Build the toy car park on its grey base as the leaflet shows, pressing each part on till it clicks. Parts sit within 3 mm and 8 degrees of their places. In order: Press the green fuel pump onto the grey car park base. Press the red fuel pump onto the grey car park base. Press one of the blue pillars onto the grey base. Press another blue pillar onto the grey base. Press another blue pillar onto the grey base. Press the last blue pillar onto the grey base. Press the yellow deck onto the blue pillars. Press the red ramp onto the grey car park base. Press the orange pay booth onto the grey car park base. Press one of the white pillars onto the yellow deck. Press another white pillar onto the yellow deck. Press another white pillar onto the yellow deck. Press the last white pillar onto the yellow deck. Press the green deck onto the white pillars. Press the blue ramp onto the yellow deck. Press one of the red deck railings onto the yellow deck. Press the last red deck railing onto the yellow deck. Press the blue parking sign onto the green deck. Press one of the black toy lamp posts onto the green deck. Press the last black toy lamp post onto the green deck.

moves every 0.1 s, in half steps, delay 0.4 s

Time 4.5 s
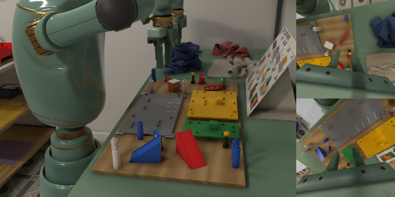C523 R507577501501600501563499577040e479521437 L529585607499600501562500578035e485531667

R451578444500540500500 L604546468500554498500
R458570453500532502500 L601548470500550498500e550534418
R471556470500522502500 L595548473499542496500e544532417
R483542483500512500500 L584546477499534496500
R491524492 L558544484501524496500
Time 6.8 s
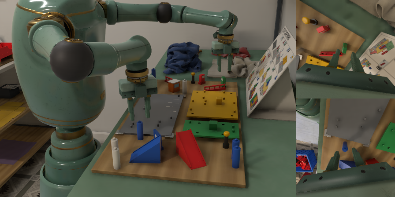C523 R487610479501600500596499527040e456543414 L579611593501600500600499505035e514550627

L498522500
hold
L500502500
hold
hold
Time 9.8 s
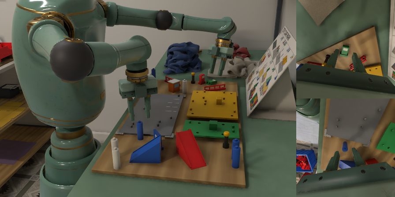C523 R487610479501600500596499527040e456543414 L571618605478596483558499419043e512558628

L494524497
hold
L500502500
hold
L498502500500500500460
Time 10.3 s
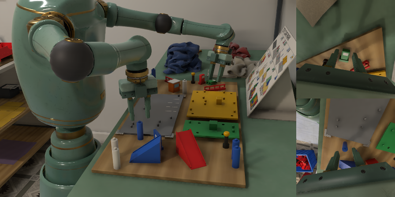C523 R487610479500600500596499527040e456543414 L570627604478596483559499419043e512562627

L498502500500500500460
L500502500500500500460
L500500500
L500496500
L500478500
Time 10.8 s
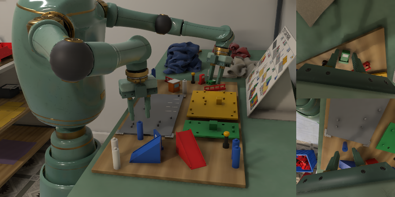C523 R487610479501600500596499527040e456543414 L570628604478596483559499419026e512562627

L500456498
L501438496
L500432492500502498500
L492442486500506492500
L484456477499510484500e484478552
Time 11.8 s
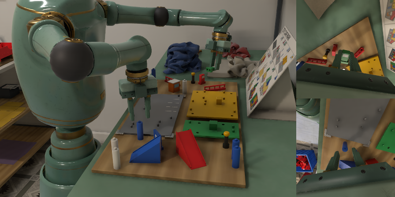C523 R487610478500600500596499527040e456543414 L569610601485598484555495417023e510555636

L448494427495530450500
L446494427495532450500
L445494427495532450500
L446494427495532450500
L445492425495532448500
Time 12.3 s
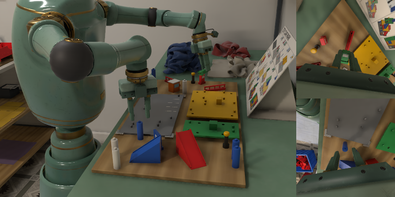C523 R487610478500600500596499527040e456543414 L558607585519596482529477407023e500557651

L445490427495530448500
L443490426495530448500
L443490426497530449500
L443490426497530449500
L443488426495530448500
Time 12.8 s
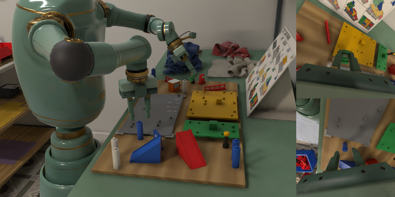C523 R487610479500600500596499527040e456543414 L544605566554578468488470405023e496565654

L440490428495532448500
L445496435496528455500e495538471
L453502445497522461500e497530471
L465516459497516471500
L476528475499512482500
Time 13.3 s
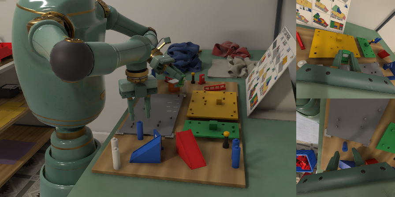C523 R487610478500600500596499527040e456543414 L528601546572546449451482415023e494580647

L488538488500508490500
L497540495
L498528500
hold
hold
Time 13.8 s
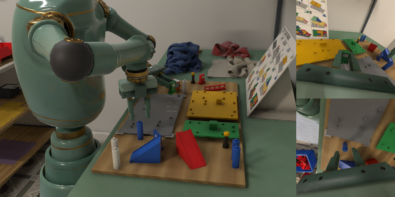C523 R487610478501600500596499527040e456543414 L517604533572522434433499426023e492588640

hold
L500514500
L500526500
L498534500
L498536500502500502500
L500532502
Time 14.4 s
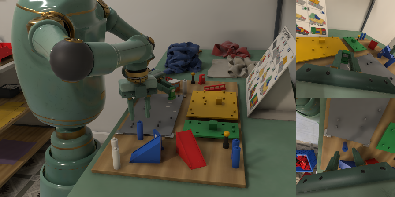C523 R487610478501600500596499527040e456543414 L517608533572521434432500427023e491590640

L500526502
L498518502
L498512500
hold
hold
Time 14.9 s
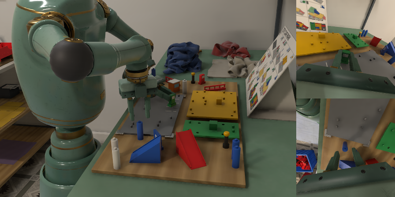C523 R487610478501600500596499527040e456543414 L517616533572522434432500426023e489592640

L500504500500500500529
hold
hold
hold
L500498502
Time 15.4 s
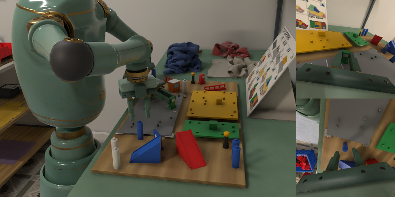C523 R487610479501600500596499527040e456543414 L517618533572522434432500426023e488593640

L495490503503500505500
L495484505510500510500
L498486502521500520500e528476493
L502492498529498530500e541470479
L503498496534500537500e547466468
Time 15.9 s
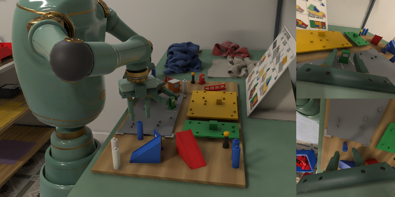C523 R487610478501600500596499527040e456543414 L517618533572522434432500426052e488593640

L500502498537500541500
L500504498539500542500
L500502500539500542500
L500502500539500542500
L500500500539500542500
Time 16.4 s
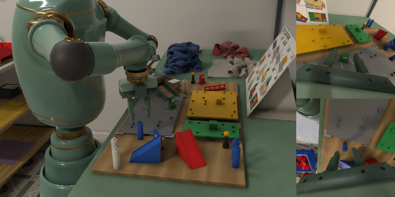C523 R487610478501600500596499527040e456543414 L517615533564549441433500426052e496586637

L500498500539498542500
L498496502539498542500
L498496502539500542500
L498494502535500539500
L498494502529498532500
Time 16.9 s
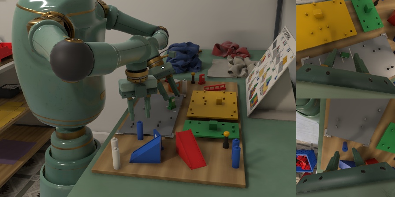C523 R487610479501600500596499527040e456543414 L517615533541583462432500427052e508574624

L498494502520498522500
L498498502510500512500
hold
hold
hold
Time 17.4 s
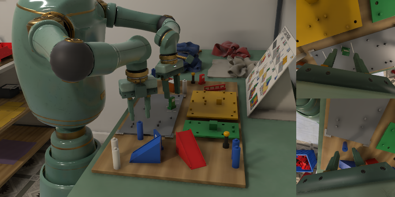C523 R487610478501600500596499527040e456543414 L517614533505600495432500426052e515560608

hold
L498504500
hold
L500504500
hold
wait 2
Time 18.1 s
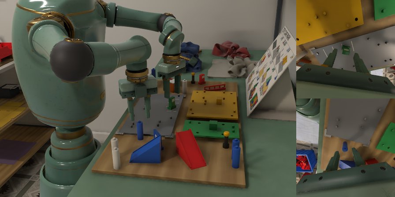C523 R487610478501600500596499527040e456543414 L516613533500600499432500426052e516559606

L494522501502500500492
L491542502
L494550501
L498542502
L498526502
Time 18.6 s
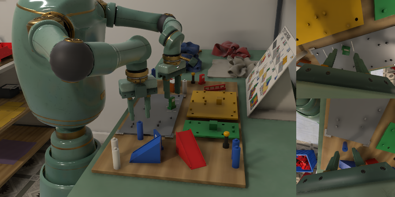C523 R487610478501600500596499527040e456543414 L517614533500600499432500426052e516559606

hold
hold
L500502500
L500502500500500500460
L498502500500500500460
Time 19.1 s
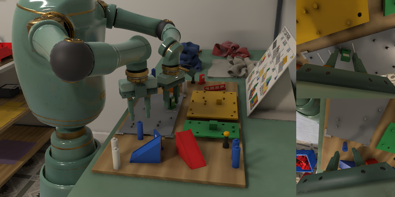C523 R487610478501600500596499527040e456543414 L515624533500600500432500426044e514565606

L498502500500500500465
hold
L500498500
L500484500
L494470501500496500500
L471466503500484500500
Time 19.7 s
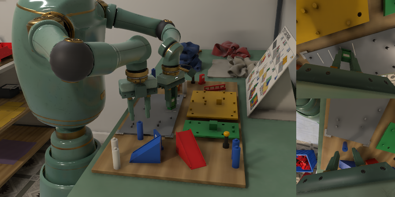C523 R487610478501600500596499527040e456543414 L515624533500600500432500426023e514565606

L446470504500470500500
L422478504500454500500
L406486505500444500500
L409496505500448502500
L428506505502460502500
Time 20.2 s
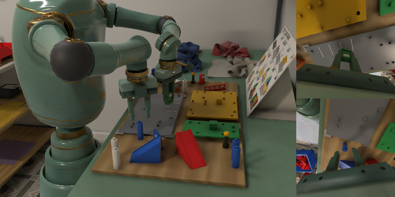C523 R487610478500600500596499527040e456543414 L512618533500600500439500421023e515561606

L455520502502476502500
L480528500500490500500
L492520500
hold
L498502500500500500500
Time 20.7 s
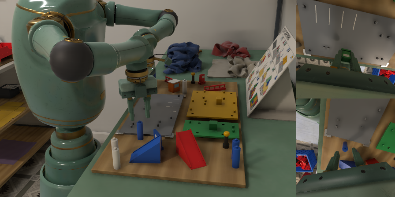C523 R487610479500600500596499527040e456543414 L491616534500600500476500403023e517554603

hold
L500504500
L500508502500500502500
L497514504
L498518502
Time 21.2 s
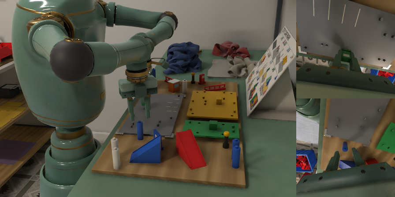C523 R487610478501600500596499527040e456543414 L489619534500600500478500402023e516556602

L498520500
L498522500
L498522500
L500516500
hold
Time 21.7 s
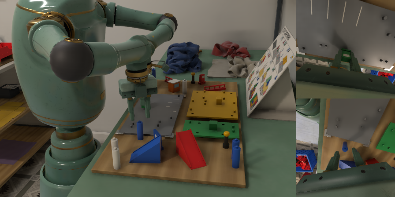C523 R487610478501600500596499527040e456543414 L489622534499600500478500402023e516558602

R500502500 L500510500
L500504500
L500502500
hold
hold
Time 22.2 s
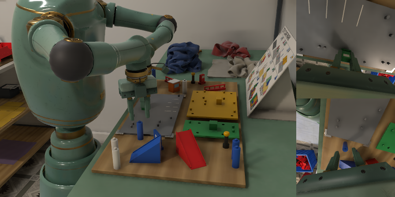C523 R487610479501600500596499527040e456543414 L489624534499600500478500402023e515560602

L500502500500500500519
hold
hold
hold
L498488502
L498466502e504480503
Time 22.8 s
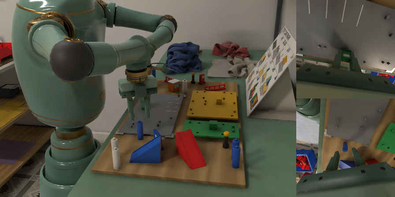C523 R487610479501600500596499527040e456543414 L489624534500600500478500402038e515560602

L505444505500496500500
L516428513500488500500
L531428530500474500500
L548440550500458500500
L559460564502444500500
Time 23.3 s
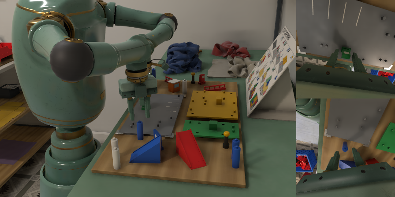C523 R487610479501600500596499527040e456543414 L489619535499600500479500402042e516558602

L566480571502434502500
L566494571502428500500
L566500569502426500500
L563504567500426500500
L561506564500426500500
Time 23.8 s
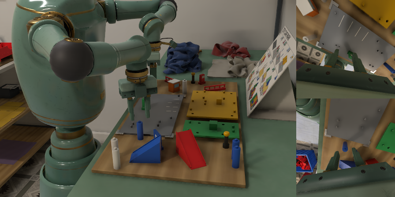C523 R487610479501600500596499527040e456543414 L501604546500600499514500401042e517543615

L561506564502424498500
L561504564502424498500
L561504564502426500500
L561506564500426500500
L561506564500426500500
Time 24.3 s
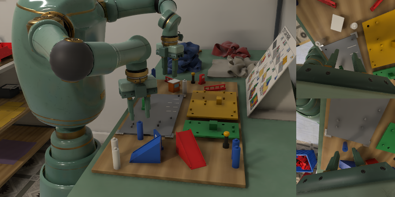C523 R487610479501600500596499527040e456543414 L518604564499600499573500432042e511539635

L561506564502428500500
L565506567502428498500
L568506572502426498500
L568508572500430498500
L564514569500436500500
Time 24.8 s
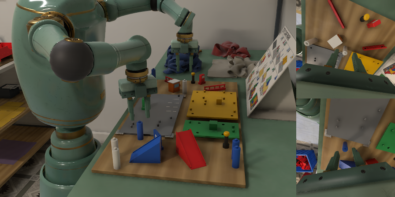C523 R487610479501600500596499527040e456543414 L535604582499600499600501495042e505537647

L553520555500452500500
L536526537500470498500
L517522519500486498500
L505512507
hold
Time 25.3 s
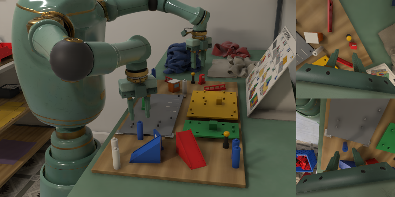C523 R487610479501600500596499527040e456543414 L552607600499600499583501556042e502538651

hold
hold
hold
hold
L498500500
hold
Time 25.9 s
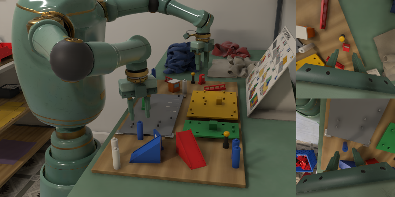C523 R487610479501600500596499527040e456543414 L556610604500600499577501563042e502540651

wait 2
L502520500
L502542502
L500558502502500500500
L500560500
L500550500
L500538500
L500520500
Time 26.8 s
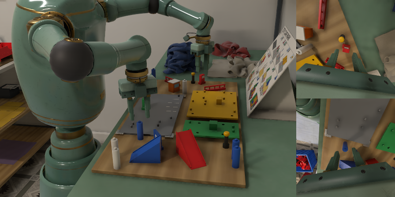C523 R487610479501600500596499527040e456543414 L556614604500600499577501563042e502542651

L498508500
hold
hold
L500500500500500500460
L500500500500500500460
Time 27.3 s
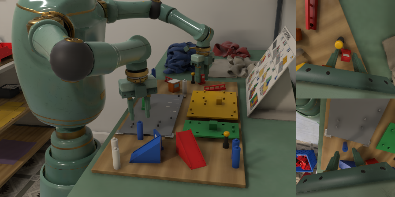C523 R487610479501600500596499527040e456543414 L556625604500600500577500563042e504547649

L500502500500500500469
hold
L498498500
L498478500
L496454497
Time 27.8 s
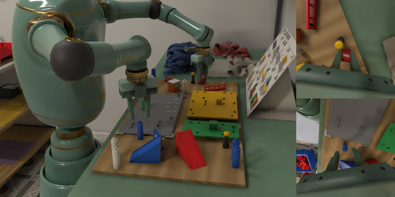C523 R487610479501600500596499527040e456543414 L556625604500600500577500563024e504547649

L486434489500496500500
L472426476500492500500
L454434463500488500500
L438452450500484502500
L422472437500478502500e501464494
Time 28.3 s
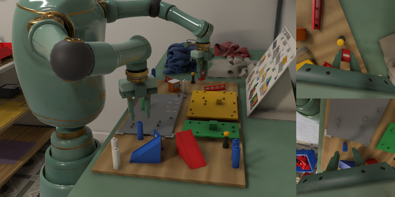C523 R487610479500600500596499527040e456543414 L556619603500600499577500564023e503545650

L414486429500474502500
L408494426500472502500
L406498424500470502500
L404502423500468502500
L404502423500466502500
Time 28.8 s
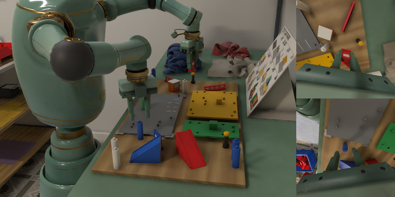C523 R487610479500600500596500527040e456543414 L543606593501600500569500573023e502535651

L406502426500468502500
L406506426500470502500
L410516426500472502500
L417528432500476502500
L433544447498482502500
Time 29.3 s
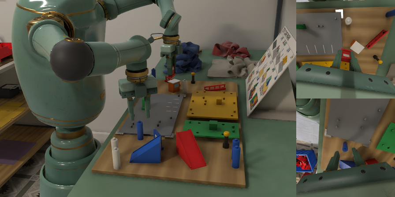C523 R487610479500600500596500527040e456543414 L519605573501600500546499589023e507529641

L452554463498488502500
L471554480
L487546492
L496528497
L498510500
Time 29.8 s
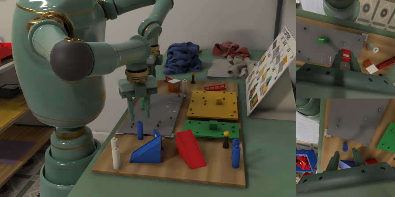C523 R487610478500600500596499527040e456543414 L497610555500600501524499597023e514526619

hold
hold
R496518501 L500508502500500498500
R494538501498502502500 L498514502
R496550501 L498518502
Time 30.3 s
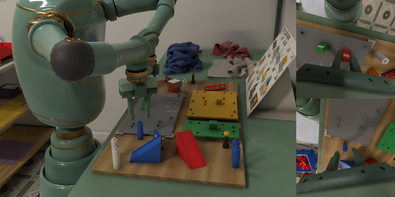C523 R487610479501600500596499527040e456543414 L494619552499600500522500598023e516533614

R500554502 L500520500
R500546500 L500522500
R498536500 L498522500
R498520502 L498516500
L498514500
